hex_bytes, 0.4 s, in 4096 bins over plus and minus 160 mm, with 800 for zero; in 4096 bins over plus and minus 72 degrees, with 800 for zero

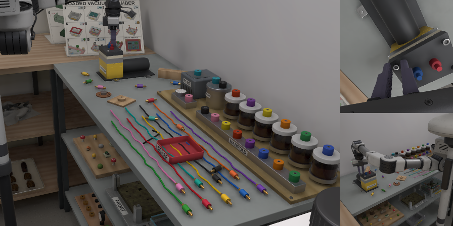R -229 539 1926, 0 100 0, 16 0 -99, 16. Base. Camera 680, 2 41 91, 100 -5 0

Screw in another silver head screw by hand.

8008008007FE8012A3DA7800800800
